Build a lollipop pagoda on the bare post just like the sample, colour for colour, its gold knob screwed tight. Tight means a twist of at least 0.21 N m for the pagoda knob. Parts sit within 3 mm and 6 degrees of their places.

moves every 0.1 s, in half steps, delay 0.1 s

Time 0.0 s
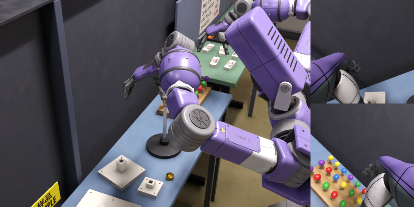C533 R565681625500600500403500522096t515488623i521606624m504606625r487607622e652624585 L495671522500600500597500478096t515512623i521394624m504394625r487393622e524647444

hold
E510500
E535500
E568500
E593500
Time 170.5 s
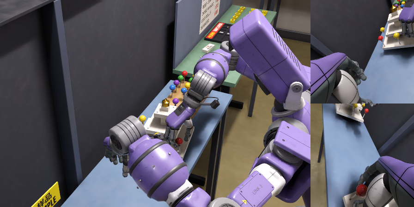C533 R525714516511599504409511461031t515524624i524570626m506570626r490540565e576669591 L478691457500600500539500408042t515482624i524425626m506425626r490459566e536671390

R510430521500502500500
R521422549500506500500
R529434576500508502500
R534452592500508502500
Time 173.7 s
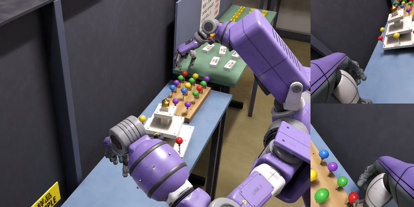C533 R540715653500600500400500503029t515525624i524569626m506569625r490540566e623678613 L478691457500600500539500408042t515482624i524425626m506425626r490459566e536671390

R502522500
R502530500
R500530500
R500524500
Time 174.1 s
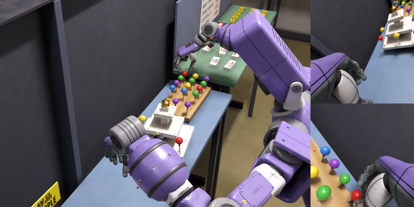C533 R540720653500600500400500503029t515525624i524569626m506569625r490540566e624680613 L478691457500600500539500408042t515482624i524425626m506425626r490459566e536671390

R500516500t500502500i500497500m500498500
R500510500t500504500i500494500m500496500
R500506500t500504500m500496500
Rt500504500i500494500m500496500
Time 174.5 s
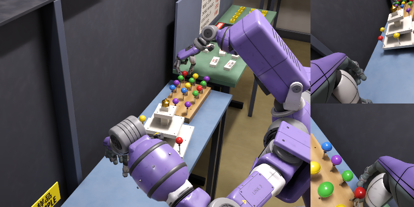C533 R540723653500600500400500503022t515528624i524564626m506565625r490540566e624681613 L478691457500600500539500408042t515482624i524425626m506425626r490459566e536671390

Rt500499500i500499499m500496500
Rm500496500
Rt500504499i499497499m500500499
Rt501510498i499494499m500499499r500500498
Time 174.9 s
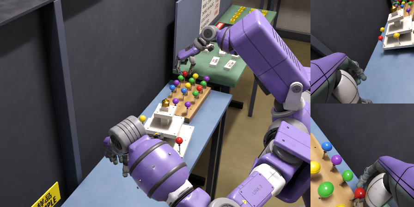C533 R540723653500600500400500503022t515526624i524563625m506563625r490540566e624681613 L478691457500600500539500408042t515482624i524425626m506425626r490459566e536671390

Rt501509498i499495499m500500499r500500497
hold
Rm500498500r500500497
R500496500r500500497
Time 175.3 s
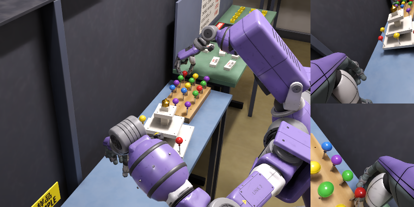C533 R540723653500600500400500503020t515529624i524562625m506564625r490540563e624681613 L478691457500600500539500408042t515482624i524425626m506425626r490459566e536671390

R500474500
R498448498m500498499r500500497
R480432489500496500500i499495499
R457432477500492500500r500501498
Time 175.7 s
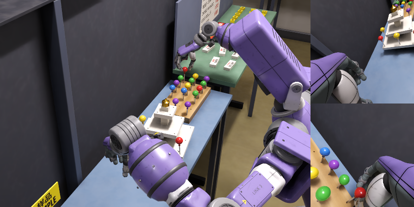C533 R538714652500600500400500502020t515529624i524562625m506563625r490540559e622678613 L478690457500600500539500408042t515482624i524425626m506425626r490459566e536671390

R434450458500490500500r500501498
R423472442500488500500t501508498e441480490
R426490423500486500500i500494498m500498499r500501499
R437498413500486500500r500501499
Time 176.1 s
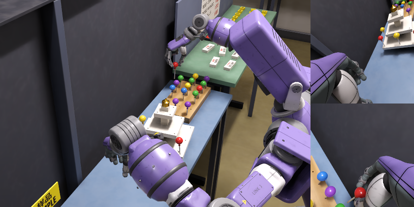C533 R524707641500600500400500494019t514529624i524562626m506564625r490542557e611674611 L478691457500600500539500408042t515482624i524425626m506425626r490459566e536672390

R447504404500484500500
R457504402500484500500t502508498r500501499
R462504397500482500500
R466500394500482500500t502509498m500497499e487498494
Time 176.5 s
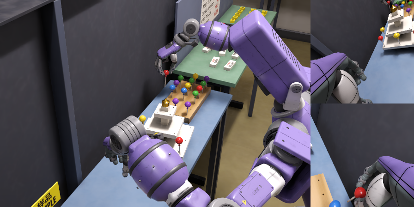C533 R514707621500600500402500482019t514529624i525562625m506563625r490543556e607676610 L478691457500600500539500408042t515482624i524425626m506425626r490459566e536672390

R468498394498484500500e481494493
R468494396498484502500e476494492
R466494394498484500500
R466492398500486500500
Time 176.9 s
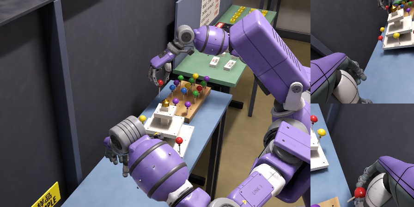C533 R508707599500600500404500471019t515529624i525562625m507563625r490543556e602675608 L478691457500600500539500408042t515482624i524425626m506425626r490459566e536672390

R464490397500486500500
R467494400498486500500
R471504414498490500500e462494480
R479512437500494500500
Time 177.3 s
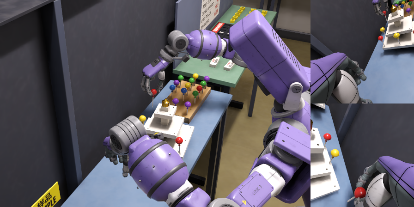C533 R501706579500600500407500462019t515529624i525562625m507563625r490543556e593674604 L478691457500600500539500408042t515482624i524425626m506425626r490459566e536671390

R488510466
R496506489
hold
R500500500t503509498i498494498m500498499
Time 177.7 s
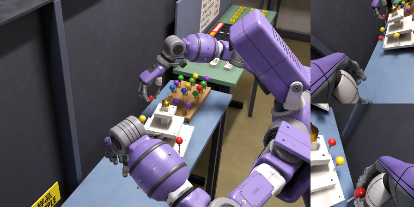C533 R499707574500600500408500461019t515529624i525562625m507563625r490543556e591674603 L478691458500600500539500408042t515482624i524425626m506425626r490459566e536671390

hold
R501494494
R504490487
R505494481
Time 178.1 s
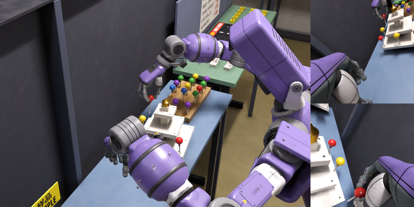C533 R499706573500600500408500461019t516529624i524562625m507563624r490543556e591673603 L478691457500600500539500408042t515482624i524425626m506425626r490459566e536671390

R505504479
R503514481
R502518486
R502514489
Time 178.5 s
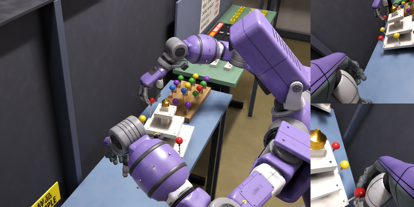C533 R500708569500600500408500461019t516529624i524562625m507563624r490543556e591674603 L478691457500600500539500408042t515482624i524425626m506425626r490459566e536671390

R503510491
R501508496
R500510498
R500510500
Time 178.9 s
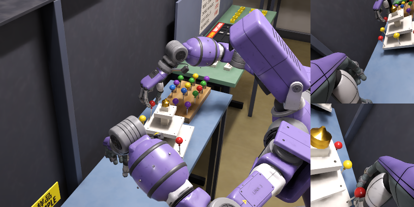C533 R500710568500600500408500461019t516529624i524562625m507563624r490543556e591675603 L478691457500600500539500408042t515482624i524425626m506425626r490459566e536671390

R500508500
hold
hold
Rt501509498i499493498m500499500
hold
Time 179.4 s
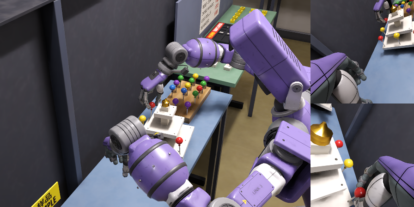C533 R500711568500600500408500461019t516529624i524562625m507563624r490543556e591676603 L478691457500600500539500408042t515482624i524425626m506425626r490459566e536671390

R498500500
R494504501498498498500
R490508500497498494500
R492508499497500494500
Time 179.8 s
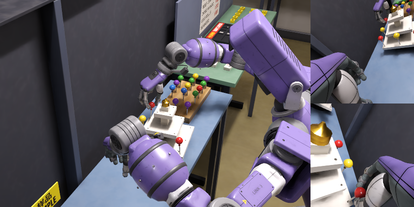C533 R500712568501600499408500461019t515529624i524562625m507563625r490543556e589676602 L478691457500600500539500408042t515482624i524425626m506425626r490459566e536671390

hold
hold
hold
R500504498t502507499i499494499
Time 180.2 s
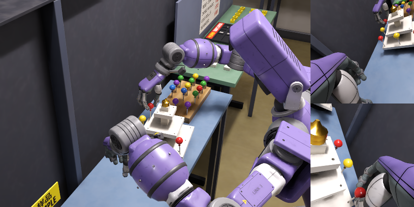C533 R499712568503600498408502461019t515529624i524562625m507563625r490543556e589676602 L478691457500600500539500408042t515482624i524425626m506425626r490459566e536671390

R500508498t502506499m500499500
R500508500t502505499i499495499r500499501
Rm499500500
Rr500499502
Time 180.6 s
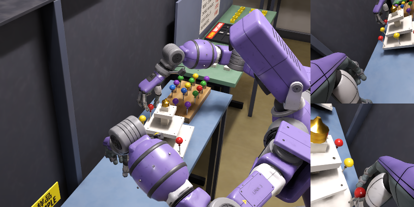C533 R499713568503600498408502461020t515528624i524562626m506564625r490542557e589677602 L478691457500600500539500408042t515482624i524425626m506425626r490459566e536671390

Rt501505499i499496499
Rr500500502
Rt501504499m501499499
Rr500500502
hold
Rt501503499i500497499
Rt500501500i500499500r500500499
Rt500499500i500501500m500501500
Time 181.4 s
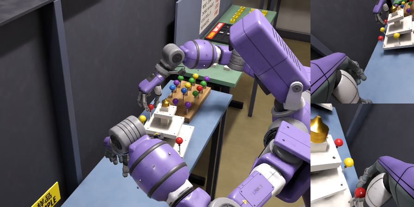C533 R499714568503600498408502461020t515528624i524562626m507563624r490542560e589677602 L478691457500600500539500408042t515482624i524425626m506425626r490459566e536671390

Rt500499500i500502500m500502500
Rt500498500i500502500m500503500
Rt500498500i500503500m500503500
Rt500496500i500506500m500504501r500500501
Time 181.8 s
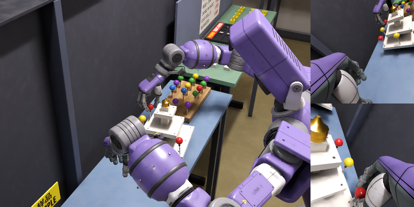C533 R499714568503600498408502461024t515526624i524564626m507566624r490542559e589677602 L478691457500600500539500408042t515482624i524425626m506425626r490459566e536671390

Rt500498500i500506500r500499504
Rr500499505
Rr500499505
R500496500m500501500
